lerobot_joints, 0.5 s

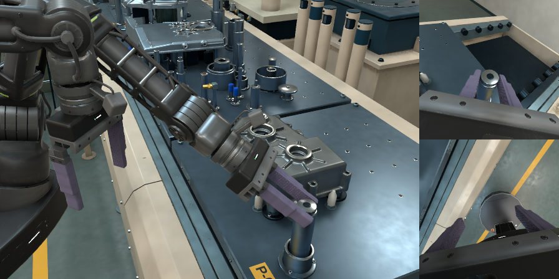R joints -68 26 -26 90 -4 80 44, 384 79 204, 0 0 -100, 0 -100 0, 110. L joints -45 32 -52 106 -24 -7 27, 720 210 147, 85 2 -53, 2 -100 -1, 37. Torso joints 595. Camera 764 -300 617, -34 76 -55, 91 41 0
{"right_j1.pos": -68.0, "right_j2.pos": 25.8, "right_j3.pos": -26.4, "right_j4.pos": 90.4, "right_j5.pos": -3.6, "right_j6.pos": 79.9, "right_j7.pos": 43.6, "right_grip.pos": 100, "left_j1.pos": -45.1, "left_j2.pos": 32.4, "left_j3.pos": -51.8, "left_j4.pos": 105.9, "left_j5.pos": -24.0, "left_j6.pos": -7.1, "left_j7.pos": 27.3, "left_grip.pos": 34, "t1.pos": 594.7}

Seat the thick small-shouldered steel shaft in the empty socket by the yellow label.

{"right_j1.pos": -67.9, "right_j2.pos": 25.9, "right_j3.pos": -26.4, "right_j4.pos": 90.4, "right_j5.pos": -3.6, "right_j6.pos": 79.9, "right_j7.pos": 43.5, "right_grip.pos": 100, "left_j1.pos": -44.7, "left_j2.pos": 32.4, "left_j3.pos": -51.5, "left_j4.pos": 105.7, "left_j5.pos": -24.1, "left_j6.pos": -7.0, "left_j7.pos": 27.4, "left_grip.pos": 64, "t1.pos": 594.9}
